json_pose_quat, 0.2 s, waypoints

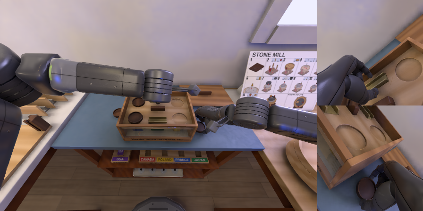R 474 -190 17, 0 0 -100, 91 42 0, 33, tips 15 14 124, 16 80 125, 7 43 72, -10 40 64, -21 39 58. L 555 1 116, 23 9 -97, -97 1 -23, 15, tips 15 -26 125, 15 -68 126, 7 -44 66, -10 -42 58, -22 -41 53. Base. Head 0 32. Camera 203 -2 430, 70 0 -72, 0 -100 0
{"right": {"position": [0.474, -0.190, 0.017], "rotation": [0.000, 0.540, 0.841, 0.000], "gripper": 0.033, "thumb": [0.015, 0.014, 0.124], "index": [0.016, 0.080, 0.125], "middle": [0.007, 0.043, 0.072], "ring": [-0.010, 0.040, 0.064], "little": [-0.021, 0.039, 0.058]}, "left": {"position": [0.555, 0.001, 0.116], "rotation": [0.115, -0.701, 0.702, -0.052], "gripper": 0.015, "thumb": [0.015, -0.026, 0.125], "index": [0.015, -0.068, 0.126], "middle": [0.007, -0.044, 0.066], "ring": [-0.010, -0.042, 0.058], "little": [-0.022, -0.041, 0.053]}, "base": [0.000, 0.000, 0.000], "head": [-0.002, 0.561]}

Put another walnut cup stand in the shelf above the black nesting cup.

{"right": {"gripper": 0.017, "thumb": [0.016, 0.027, 0.123], "index": [0.016, 0.065, 0.124], "middle": [0.007, 0.043, 0.069], "ring": [-0.010, 0.040, 0.061], "little": [-0.020, 0.039, 0.055]}, "left": {"position": [0.556, 0.001, 0.116], "middle": [0.007, -0.043, 0.071], "ring": [-0.010, -0.041, 0.063], "little": [-0.021, -0.040, 0.056]}, "head": [-0.003, 0.559]}
